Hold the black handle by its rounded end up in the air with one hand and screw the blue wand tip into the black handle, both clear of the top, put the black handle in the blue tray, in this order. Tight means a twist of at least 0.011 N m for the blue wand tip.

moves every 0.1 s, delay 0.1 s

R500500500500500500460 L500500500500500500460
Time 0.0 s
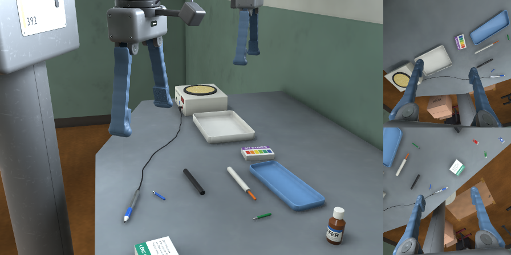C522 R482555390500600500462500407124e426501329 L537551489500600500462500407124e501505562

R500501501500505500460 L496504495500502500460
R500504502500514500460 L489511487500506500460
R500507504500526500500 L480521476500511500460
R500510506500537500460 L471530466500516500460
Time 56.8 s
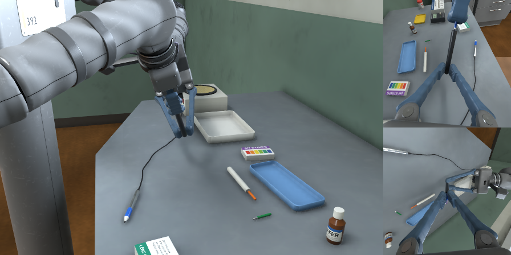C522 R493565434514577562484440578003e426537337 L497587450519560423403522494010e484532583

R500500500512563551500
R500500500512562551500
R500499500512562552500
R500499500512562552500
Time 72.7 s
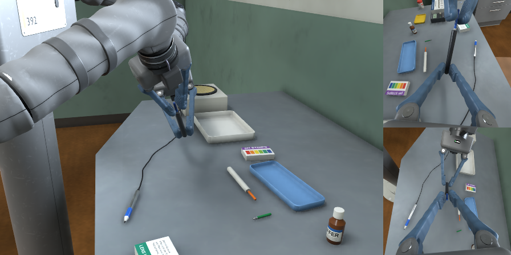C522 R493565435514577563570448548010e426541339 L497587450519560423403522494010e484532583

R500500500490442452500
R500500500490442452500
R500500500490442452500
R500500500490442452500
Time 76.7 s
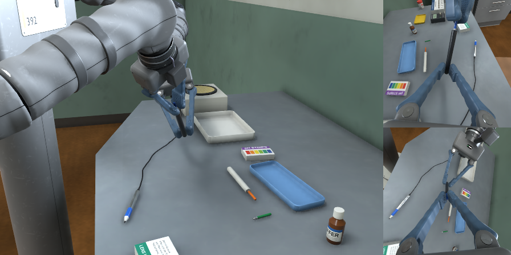C522 R493565434514577563572449547003e426541339 L497587450519560422403522494010e484532583

R500499500512562552500
R500499500511562552500
R500500500511563552500
R500500500511563552500
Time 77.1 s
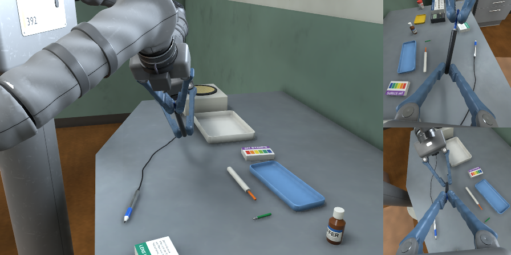C522 R493565434513577563596505473003e426547343 L497587450519560422403522494010e484532583

R500500500511560549510e500523516
R500500500509545537504
R500500500506528523500
hold
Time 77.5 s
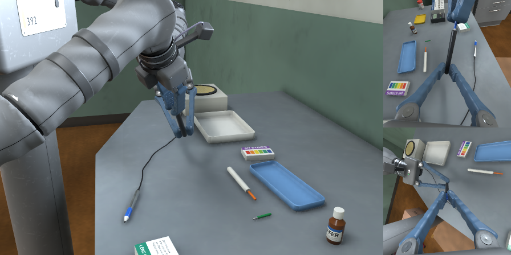C522 R493565434514577563560544433003e426552347 L497587451519560422403522494010e484532583

R500499500501506505500
hold
hold
hold
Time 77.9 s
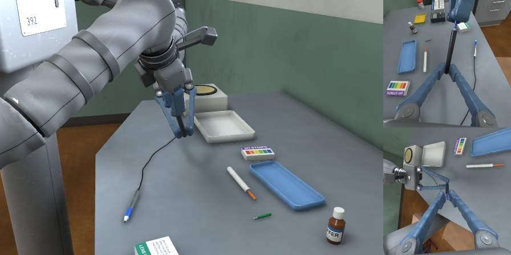C522 R493565434514577563552548429010e426554348 L497587451519560423403522494010e484532583

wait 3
R500500500497481484500
R500500500494461469500
R500500500491446457500
R500500500489441452500
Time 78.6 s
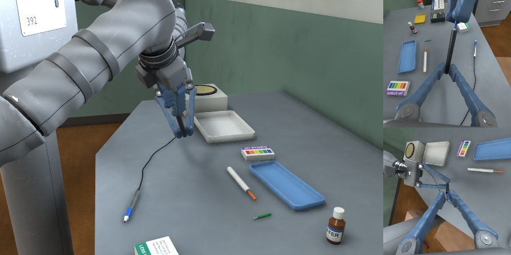C522 R493565434513577563575534443010e426550345 L497587450519560423403522494010e484532583

R499500500489439450500
R499500500489438449500
R500500500489437449500
R500500500489437449500
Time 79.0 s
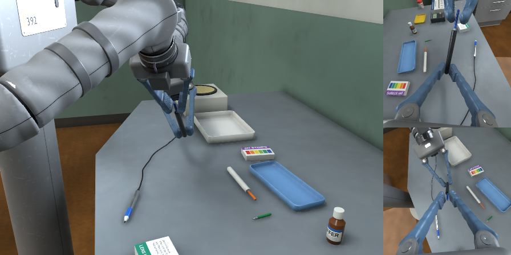C522 R493565435513577562599488495010e426545342 L497587450519560423403522494010e484532583

R500500500489437449500
R500500499489437449500
R500500500489437449500
R500500499490437448500
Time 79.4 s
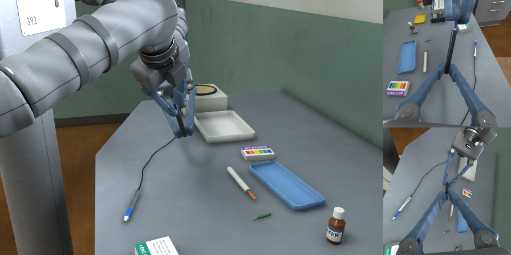C522 R493565435513577562550441563010e427538338 L497587450519560423403522494010e484532583

R500500500490437449500
R500500500489437449500
R500500500489437449500
R500500500489437448500
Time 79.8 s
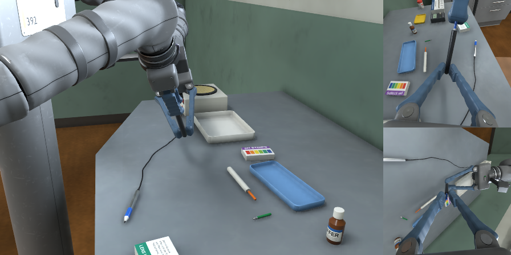C522 R493565435513577562475442577010e427535337 L497587450519560423403522494010e484532583

R500500500489437449500
R500500500489437449500
R500500499489437449500
R500500499489437449500
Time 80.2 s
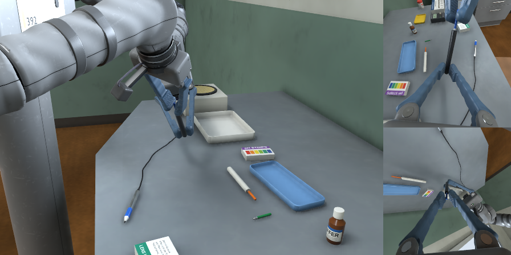C522 R493565435513577562406491532010e427530335 L497587450519560423403522494010e484532583

R500500499489437449500
R500500500489437449500
R500500500489437449500
R500500500489437449500
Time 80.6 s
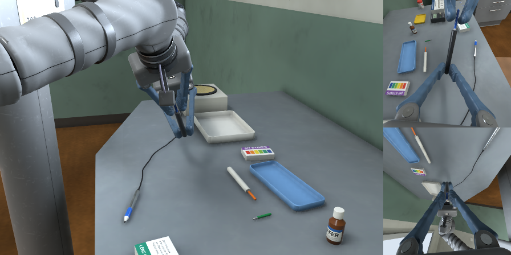C522 R493565434514577562417544464010e427527334 L497587450519560423403522494010e484532583

R500500500489437449500
R500500500490440451490
R500500500492454463500
R500500500496475479500
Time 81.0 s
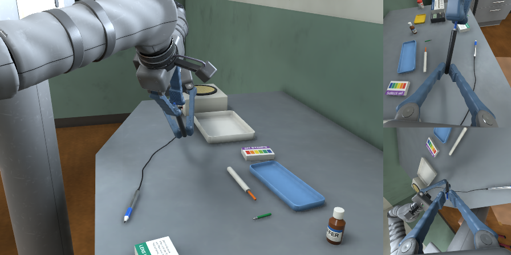C522 R493565434514577563488564424010e427524333 L497587450519560423403522494010e484532583

R500500500501505504500
R500500500506531526500
R500500500509549541500
R500500500510558548500
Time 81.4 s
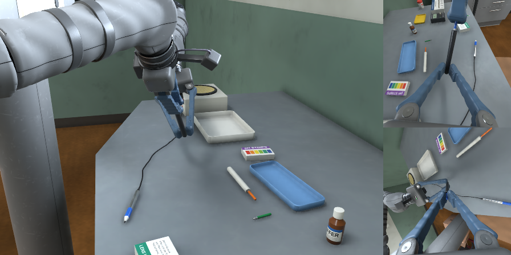C522 R493565434514576563490564424003e427524333 L497587450519560423403522494010e484532583

R500500500510561550500
R500500500511562551500
R500500500511563551500
R500500500511563551500
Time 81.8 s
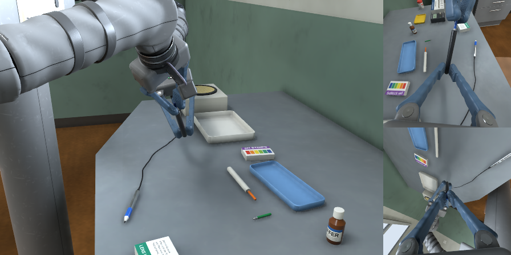C522 R493565434513577563414541469003e427528334 L497587450519560423403522494010e484532583

R500500500511563551500
R500500500511563551500
R500500500512563551500
R500500500512563551500
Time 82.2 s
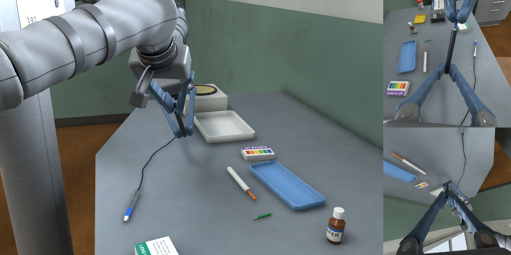C522 R493565434514577562404494528003e427530335 L496587450519560423403522494010e484532583

R500500500512563551500
R500500500511563552500e500516506
R500500500511562552500
R500500500511562552500
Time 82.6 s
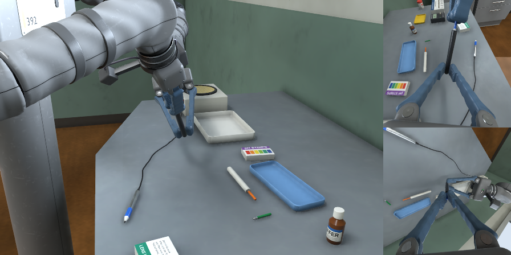C522 R493565434514577562471443577003e427535337 L497587450519560423403522494010e484532583

R499500500511562551500
R499500500511563551500
R499499500511563551500
R500499500511563551500
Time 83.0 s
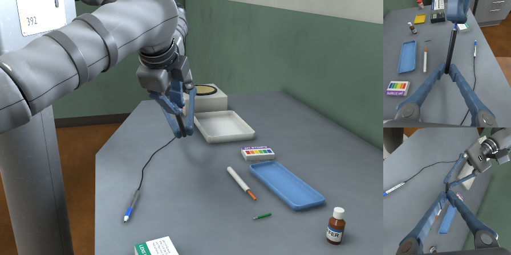C522 R493565434513577562545439565003e426539338 L496587450519560422403522494010e484532583

R500500500512563551500
R500500500512563551500
R500500500512563551500
R500499500512562552500
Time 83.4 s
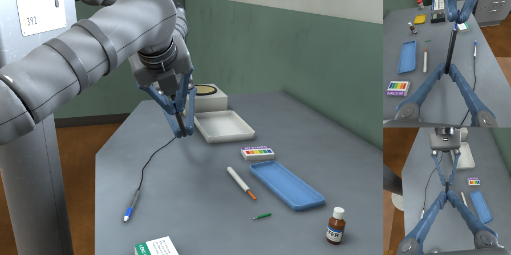C522 R493565434514577563597477507003e426544341 L497587450519560422403522494010e484532583

R500499500512562552500e501522515
R500499500511559549510
R500500500508545537504
R500500500505529523500
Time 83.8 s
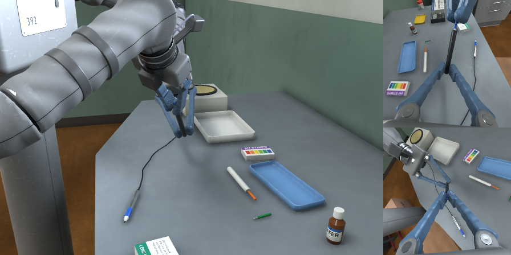C522 R493565434513577563571537440003e426552346 L497587450519560422403522494010e484532583

hold
R500500500501506505500
hold
hold
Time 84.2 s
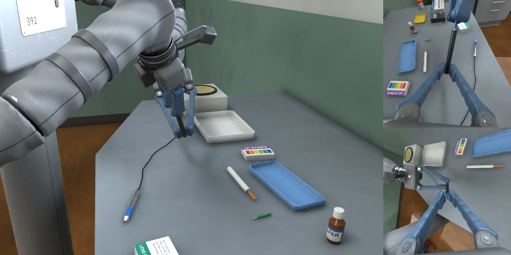C522 R493565434514577563553548430010e426553347 L497587451519560423403522494010e484532583

hold
hold
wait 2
R500500500497481484500
R500500500494462469500
